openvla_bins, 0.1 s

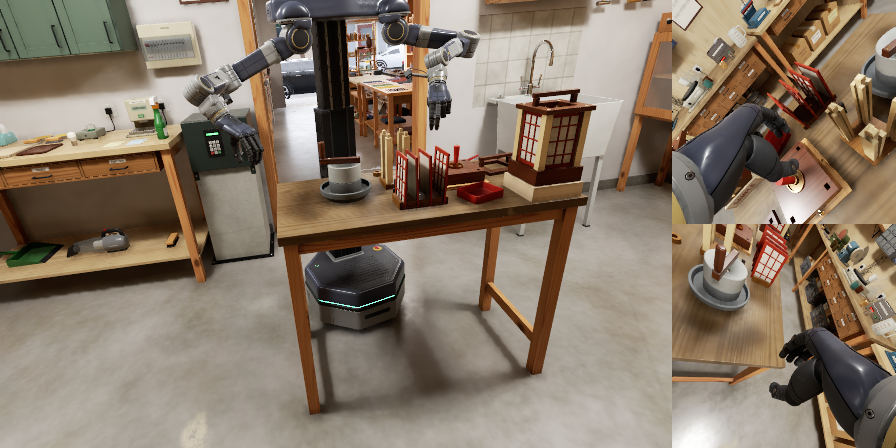R -269 -199 1152, 8 90 43, 95 6 -29, 43, tips 15 18 124, 21 76 125, 4 77 125, -12 77 122, -27 79 109. L 346 -353 1329, 7 91 41, 14 -42 90, 44, tips 15 -17 124, 24 -76 125, 7 -77 126, -10 -40 65, -21 -39 59. Base. Camera 1303, -8 -90 -43

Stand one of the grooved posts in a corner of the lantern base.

128 128 128 128 128 128 114 128 128 128 128 128 128 128 128 128 128 128 128 128 128 128 110 126 124 127 117 123 115 128 128 128 128 128 128 128 128 128 128 127 128 128 128 128 128 128 128
